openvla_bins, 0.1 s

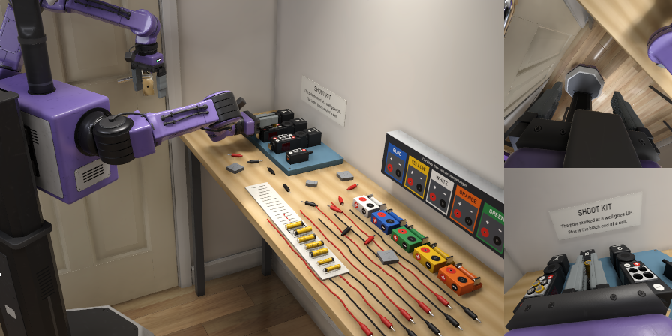R 73 -170 1829, 90 -18 39, 43 44 -79, 13. L -328 -251 1701, -2 88 48, 81 29 -50, 94. Base. Camera 823, 1 -88 -48

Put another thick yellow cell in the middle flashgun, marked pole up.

128 130 128 128 128 128 0 128 128 128 128 128 128 255 128 128 128
